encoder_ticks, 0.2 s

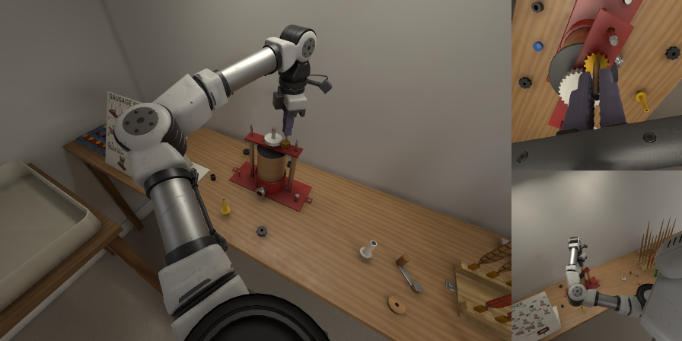R joints -37 106 79 86 74 101 27, 775 -85 268, 0 -1 -100, -98 -18 0, 7. Torso joints 603. Base. Camera 251 1 617, 71 1 -70, 1 -100 0
1633,3254,2945,3032,2892,3201,2351,7,603,0,0,2048

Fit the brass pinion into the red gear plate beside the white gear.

1633,3255,2945,3032,2892,3202,2351,20,603,0,0,2048
